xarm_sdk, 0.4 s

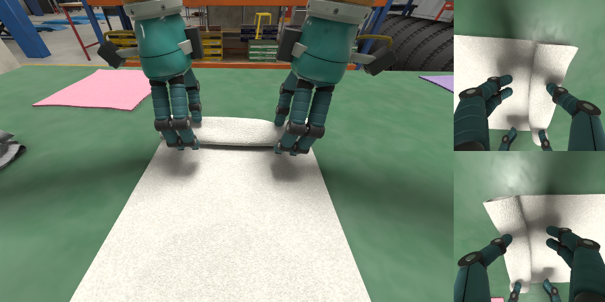R 418 -92 870, 1 12 -99, -100 6 0, 55, tips 0 -37 145, 12 35 146, -12 35 146. L 428 58 871, -1 -12 -99, 100 -8 0, 55, tips 0 37 145, 12 -35 147, -12 -35 146. Base. Head 0 43. Camera 191 0 1038, 73 0 -68, 0 -100 0
right.set_servo_cartesian([418.0, -92.1, 870.0, -180.0, 7.0, -93.6])
right.set_gripper_position(371)
right.move_thumb(0.0, -36.8, 145.5)
right.move_index(11.5, 35.1, 146.4)
right.move_middle(-11.5, 35.5, 146.5)
left.set_servo_cartesian([427.6, 57.6, 871.2, 179.9, 6.9, 85.3])
left.set_gripper_position(369)
left.move_thumb(0.0, 36.6, 145.4)
left.move_index(11.5, -35.2, 146.7)
left.move_middle(-11.5, -35.3, 146.4)
base.move(0.0, 0.0, 0.0)
head.move(0.0, 42.9)

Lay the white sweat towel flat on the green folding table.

right.set_servo_cartesian([431.8, -92.3, 873.7, -182.2, 6.9, -93.9])
right.set_gripper_position(393)
right.move_thumb(0.0, -38.6, 145.5)
right.move_index(11.5, 36.7, 146.4)
right.move_middle(-11.5, 37.6, 146.4)
left.set_servo_cartesian([440.1, 57.9, 874.3, 182.1, 7.0, 85.2])
left.set_gripper_position(389)
left.move_thumb(0.0, 38.0, 145.4)
left.move_index(11.5, -36.8, 146.7)
left.move_middle(-11.5, -37.0, 146.4)
base.move(-0.2, 0.1, 0.0)
